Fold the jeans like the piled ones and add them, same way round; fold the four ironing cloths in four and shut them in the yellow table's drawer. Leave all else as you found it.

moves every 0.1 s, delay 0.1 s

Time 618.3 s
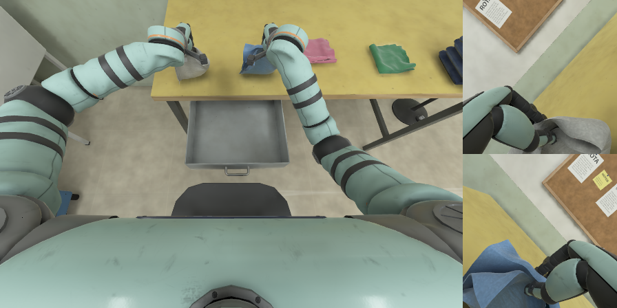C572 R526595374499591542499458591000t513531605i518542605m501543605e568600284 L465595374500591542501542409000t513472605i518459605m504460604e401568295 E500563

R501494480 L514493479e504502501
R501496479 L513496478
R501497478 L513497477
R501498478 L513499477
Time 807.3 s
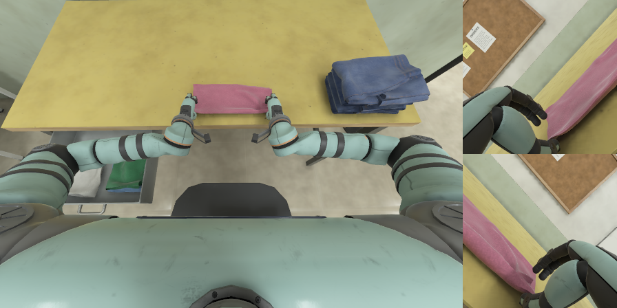C572 R532624336499584554500446584030t513518604i518561605m503561605e605586277 L464623336500584554500554416031t513483604i518439605m503439605e392590272 E500563

L500498500
L500498499e500497503
R500498494 L500497494e499498501
R500497489 L500497489
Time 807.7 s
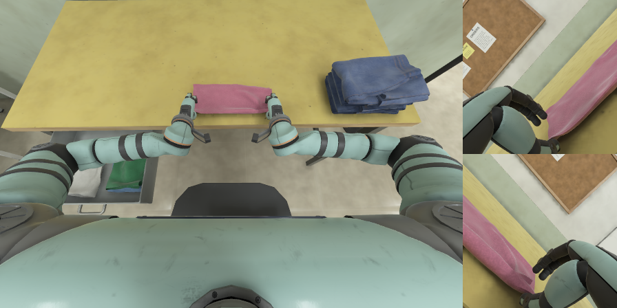C572 R532623336499584554500446584030t513518604i518561605m503561605e605586277 L464623335500584554500554416031t513483604i518439605m503439605e392589273 E500563

R500496485 L500497485
R500495484 L500495484
R500491486 L500491486
R500487490e502498500 L500487490
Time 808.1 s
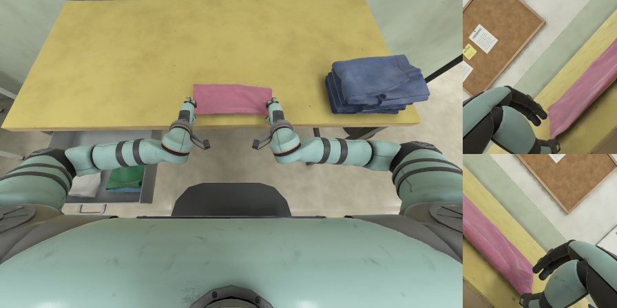C572 R532622330499584554500446584030t513518604i518561605m503561605e606588274 L464622329500584554500554416031t513483604i518439605m503439605e391590270 E500563

R500483494e502496502 L500483494
R500481497e501496502 L500481496
R500487498 L500487498
hold
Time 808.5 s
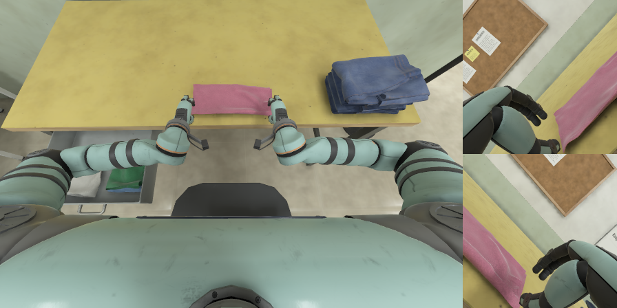C572 R532615327499584554500446584030t513518604i518561605m503561605e607587274 L464615327500584554500554416031t513483604i518439605m503439605e390590269 E500563

hold
L500499499
Rt500497500i500503500m500503500 Lt500503500i500496500m500496500
R500497500499496499500t500491500i500509500m500509500 L500497501498504500500t500509500i500491500m500491500
R500496501497492499500t500486500i500514500m500514500 L500496504496508500500t500514500i500485500m500486500
R501495502495490500500t500484500i500516500m500516500 L500495506496509501500t500516500i500484500m500484500e487474512
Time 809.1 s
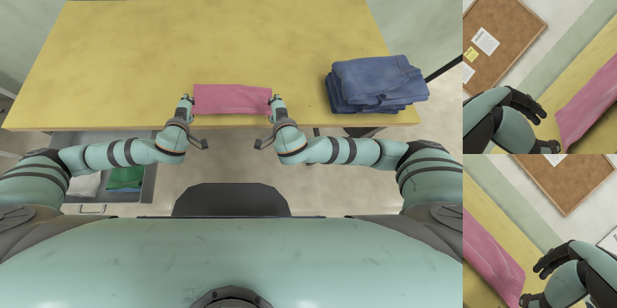C572 R532614328498585553498447585036t513515604i518564605m503563605e608585274 L464614328501585553498553415036t513485604i518436605m503436605e389588270 E500563

R501494502495489500500t500488500 L500495506495510501500m500489500
R500494502495489499500 L500494507494512501500
R499495503494488499500 L501494507495513501500t500503500
R499495503494487499500 L501495508495513501500
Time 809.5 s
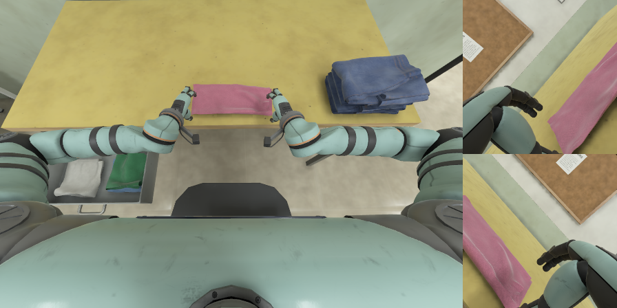C572 R532613329491588546483453587066t513500605i518579605m503579605e613574277 L464613330507589546483546413066t513500604i518421605m503421605e384577274 E500563

R500496503494486498500e509469505 L501495509494513501500
R500497503495486498500e507470505 L501496509494514501500
R499497503495486499500 L501497510495515502500
R499497504495485498500 L502498510495515502500
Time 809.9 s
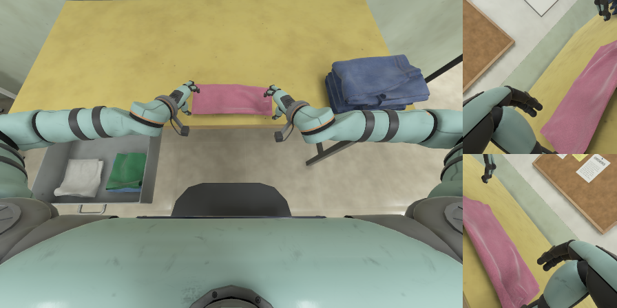C572 R532612330485592536464461585068t513499604i518579605m503579605e617561279 L465612334514592536465539415068t513501604i518420605m503421605e380564277 E500563

R498498504495485498500 L503498510495515502500
R498498504495485498500 L503498511495515502500
R497498504495484497500 L504498511495515503500
R496498504495484497500 L505498511496516503500
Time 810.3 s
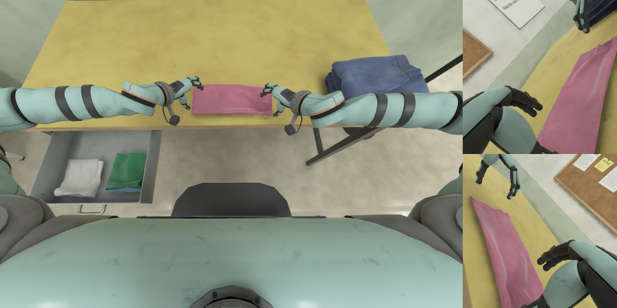C572 R531612332481595525444469577068t513499604i518579605m503579605e618552280 L466612339518595525444531423068t513501604i518420605m503421605e381554281 E500563

R496498504496485497500 L505498511496516503500e516465521
R495498504497485496500 L506498511496515504500
R495498504497485496500 L507498511497515504500
R495498504497486496500 L507498510497514504500
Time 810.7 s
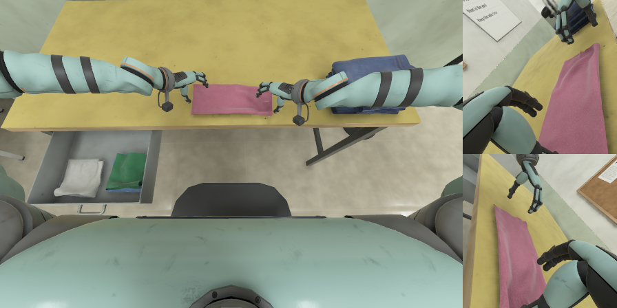C572 R529612334482597515426477563068t513499604i518579605m503579605e614541286 L468612344517597515426523437068t513501604i518420605m503421605e388540290 E500563

R494498504497486496500 L506498511497513504500
R494498503497486496500 L505497512498513504500
R495498503498487496500 L504496511499513505500
R495498503499488495500 L504497509499512505500e543486511
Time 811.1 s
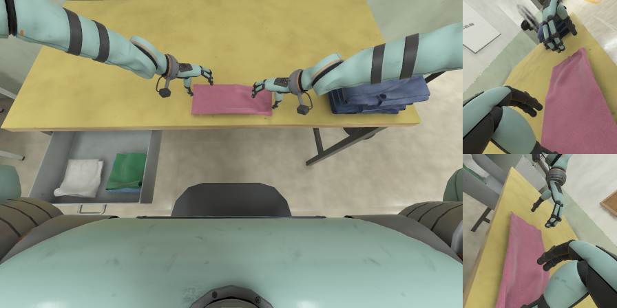C572 R526612335485599507413483546068t513499604i518579605m503579605e602525295 L471612349515599508413517453068t513501604i518420605m503421605e410518301 E500563

R495498503499489495500 L504498508498511504500e530500510
R495498502499490496500 L504499507498511504500e524504508
R496498502499491497500 L504499506499509503500e519506506
R498499500499495498500 L503499503500505502500e509506504
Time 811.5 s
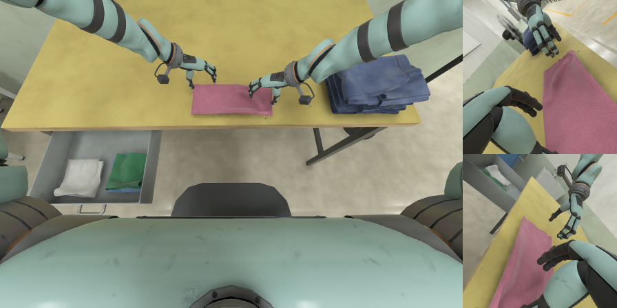C572 R525611337490599503405490530068t513499604i518579605m503579605e586513300 L473611354510599503405510470068t513501604i518420605m503421605e425515305 E500563

hold
hold
hold
hold
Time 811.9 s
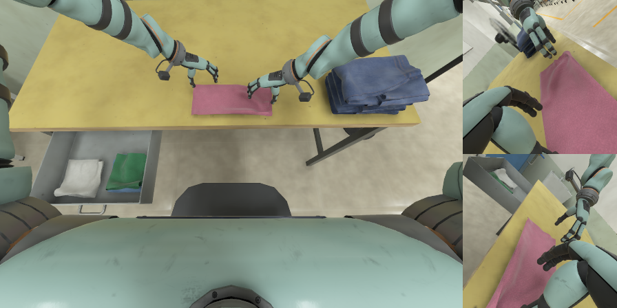C572 R524612338492600502404491526068t513499604i518579605m503579605e582512302 L474612355508600503404508474068t513501604i518420605m503421605e426516306 E500563

hold
R499499499 L500499500
R499499499
R499499499
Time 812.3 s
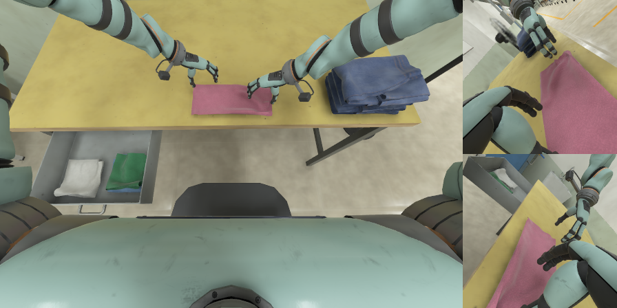C572 R524612338492600502404492526068t513499604i518579605m503579605e582512302 L474612355508600503404508474068t513501604i518420605m503421605e426516306 E500563

hold
hold
R493499499500496499500 L507499504500504501500
R485500500500492498500e477500508 L514500509500508502500e517513507
R480501501500490497500e474503509 L519501512500509502500e520518508
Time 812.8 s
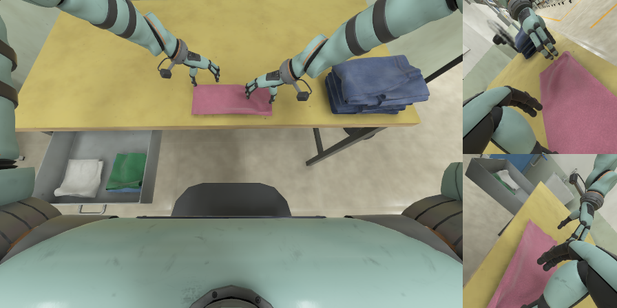C572 R522612338493600501403493522068t513499604i518579605m503579605e579511303 L476612357507600502403507478068t513501604i518420605m503421605e428517306 E500563

R476503501499490497500e474506509 L521503512500510502500e522522508
R475504500499491498500e474509509 L524504509500510502500e522524507
R474506499500491498500 L526506507500508502500e520526505
R473508499501493498500 L526508503500506502500e517527504
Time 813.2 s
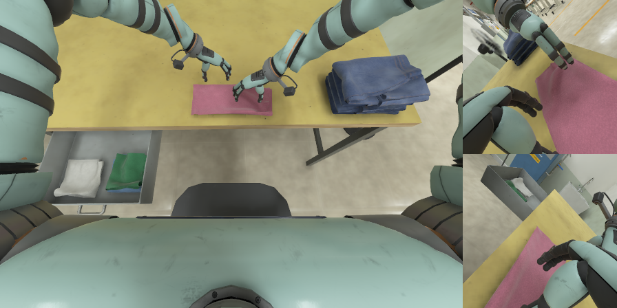C572 R512614338497600499400497507068t513499604i518579605m503579605e568513305 L486614362504600500400504493068t513501604i518420605m503421605e437524309 E500563

R474509499501496499500 L525509500501504501500e514526504
R476511499500497500500 L523511499501503501500e513525502
R480514499500498500500 L519514498e513526502
R489517499 L511516499500501500500e508526500
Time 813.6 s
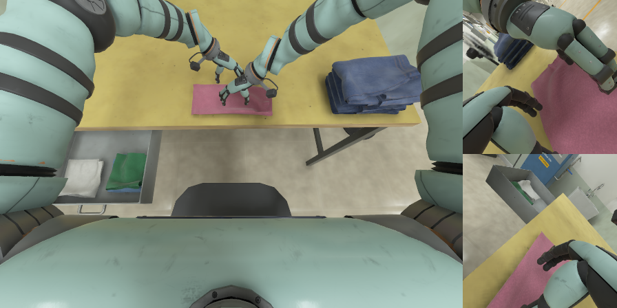C572 R501619338498600499400498500068t513499604i518579605m503579605e557518308 L497619363501600500400501499068t513501604i518420605m503421605e444535311 E500563

R497516499 L504516499e503525500
R500510498 L501510498
hold
hold
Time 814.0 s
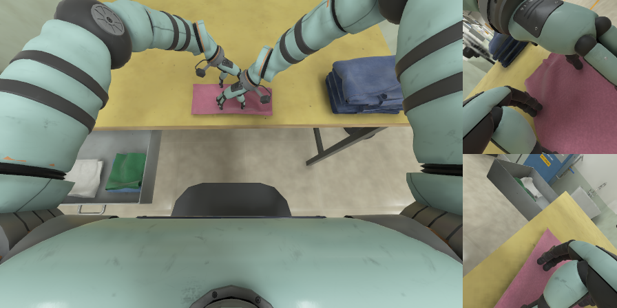C572 R499625338498600499400498500068t513499604i518579605m503579605e555524309 L499625362501600500400501500068t513501604i518420605m503421605e446542310 E500563

L499498498
hold
hold
R501498500
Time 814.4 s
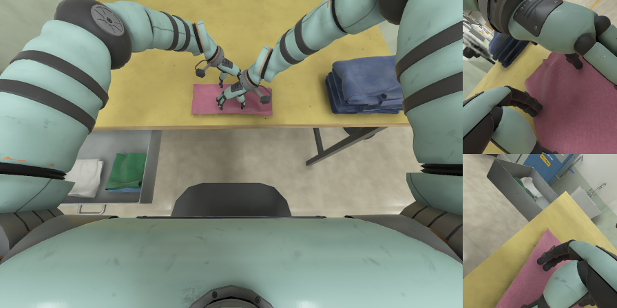C572 R499625338498600499400498500068t513499604i518579605m503579605e555524310 L498625363502600500400502500068t513501604i518420605m503421605e445543311 E500563

hold
hold
hold
R500500499 L500500498
R500503499 L500502498
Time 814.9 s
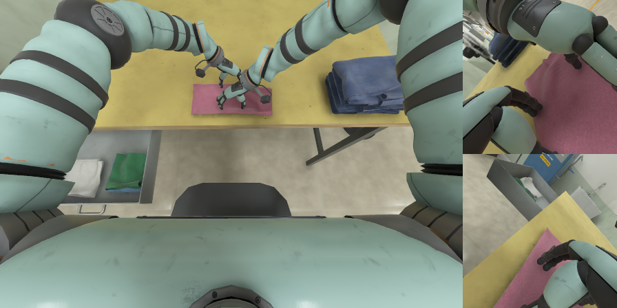C572 R499625338498600499400498500068t513499604i518579605m503579605e555524310 L498625363502600500400502500068t513501604i518420605m503421605e445543311 E500563

R500505499 L500502498
R500505499 L500501499
R500504498 L500500499
L500501498
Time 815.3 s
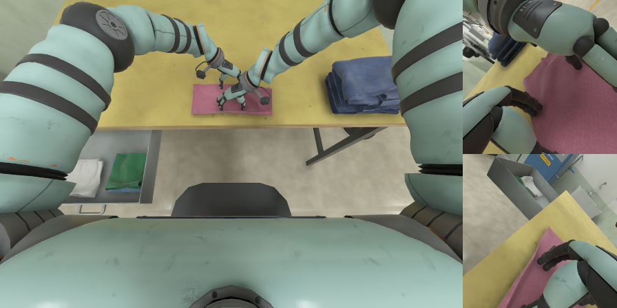C572 R499627339498600500400498500068t513498604i518579605m503579605e555526310 L499627363502600500400502500068t513501604i518420605m503421605e446544311 E500563

R501502499
L500501499
Rt500501500m500501501
R500501499
hold
Lt500499501m500499500
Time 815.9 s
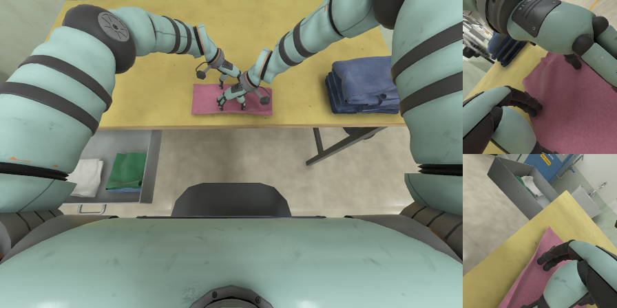C572 R499627339498600500400498501068t513498604i518579605m503579605e555526311 L499627363502600500400502500068t512502604i518420605m503421605e446545311 E500563

Rm501502500
Rt500502500
hold
Rt500507500i500495500m500495500 Lt500496500i500506500m500505500
hold
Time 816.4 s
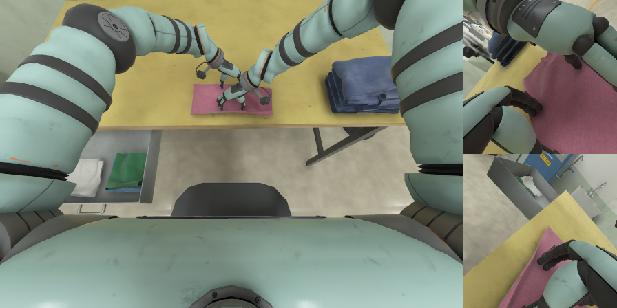C572 R499627339498600500400498501068t513499604i518579605m504580605e555526311 L499627363501600500400501500068t513501605i518420605m503421605e446545311 E500563

R500502498i500495500 Lm500505500
Rt500507500i500495500m500495500 L499502498t500496500i500505500m500505500
Rt500507500i500495500m500495500 Lt500495500i500506500m500505500
Rt500507500i500495500m500495500 Lm500505500
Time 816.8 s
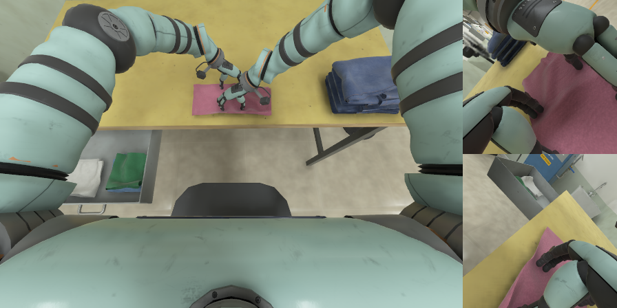C572 R499627339498600500400498501061t512502604i518574605m503576605e555526311 L499627363501600500400501500062t513500604i518426605m503425605e446545311 E500563

Rt501507500i500495500m500495500 L500501499t500494500i500505500m500505500
Rt501507501i500495500m500495500 Lt500494500i500505500m500505500
Rt501507501i500495500m500495500 Lt500494500i500505500
Ri500495500m500495500 Lt500494500i500505500m500505500
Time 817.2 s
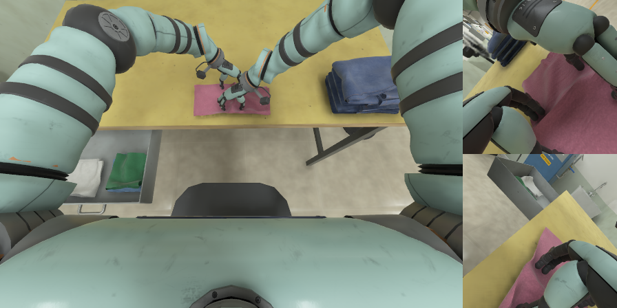C572 R499627339498600500400498501052t512506604i518569605m503571605e555526311 L499627363501600500400501500054t513497604i518432605m504430605e446545311 E500563

R500502499i500495500m500495500 Lt500494500i500505500
Ri500495500m500495500 Lt500494500i500505500m500504500
Ri500495500m500495500 Lt500493500i500505500m500504500
R500501499i500495500m500495500 Li500505500m500504500
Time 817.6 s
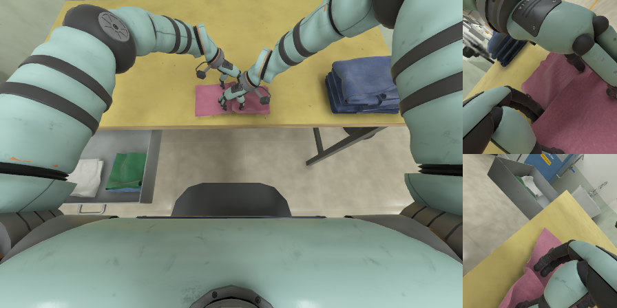C572 R499627339499600500400499501046t512507605i518564605m503566605e554525311 L498627363501600500400501500045t513494604i518437605m504435605e446545311 E500563

Rt501500500i500495500m500496500 Lt500494500i500505500m500504501
R500502499t500499500i500495500m500496500 Lt500494500i500505500m500504501
Ri500495500m500496500 Lt500494500i500505500m500504500
Ri500495500m500496500 Lt500494500i500506500m500505500
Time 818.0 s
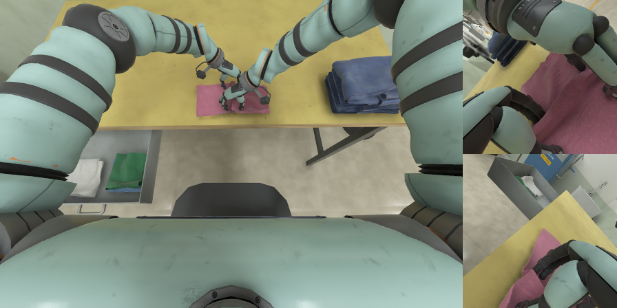C572 R499627339499600500400499501040t512507605i518559605m503561605e555525310 L499627363501600500400501500037t513490604i518441605m504440605e446545311 E500563

Ri500494500m500496500 Lt500495500i500506500m500505500
Ri500494500m500496500 Lt500495500i500506499m500504500
Ri500494500m500496500 Lt500495500i500507499m500505500
Ri500493499m500496500 Lt500494500m500505500
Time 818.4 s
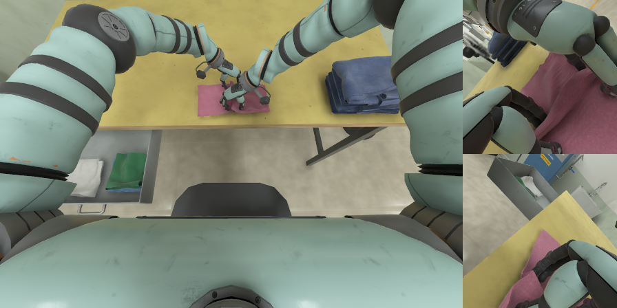C572 R499627339498600500400498500036t512507605i518554606m503557605e555526311 L499627363502600500400502500028t513486604i518446606m504445605e446545311 E500563

Ri500493499m500495500 Li500505500
Ri500493499m500495500 Lt500494500i500504500m500505500
Ri500495500m500495500 Lt500493500i500504500m500505500
Ri500495500m500495500 Lt500493500i500506500m500505500
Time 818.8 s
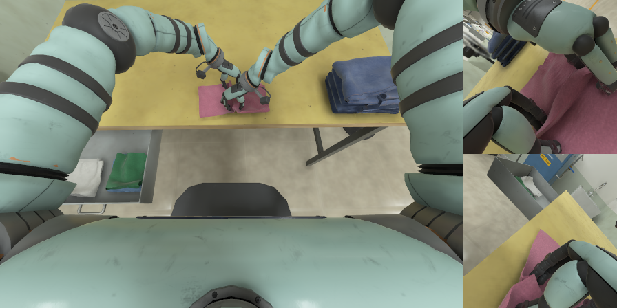C572 R499627339498600500400498501030t512507605i518548605m503551605e555526311 L499627363501600500400501500021t513484605i518451605m504449605e446545311 E500563

Ri500495500m500495500 Lt500492500m500505500
Ri500494499m500495500 Lt499497500i499507499m500505500
Ri500494498m500495500 L500501498i499508498m500505500
Rm500495500 Lm500505500
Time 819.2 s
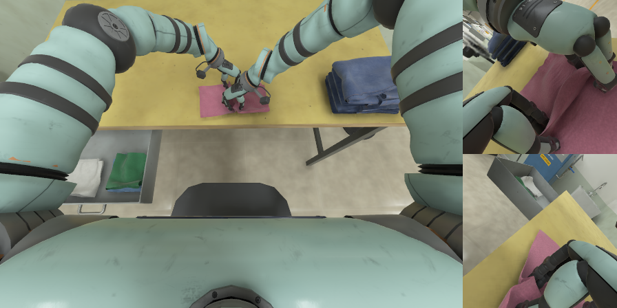C572 R499627339498600500400498500026t512506605i518543606m503546605e555526311 L499626363501600500400501500013t513480605i518455606m504455605e446545311 E500563

Rm500495500 Lm500505500
Rm500495500 Lt500488497i499505498m500502498
Rt501511499i500501500m500498499 Lt502474492i498513494m500505496
Rt502526496i499492497m501495497 Lt504464485i497520489m501509494
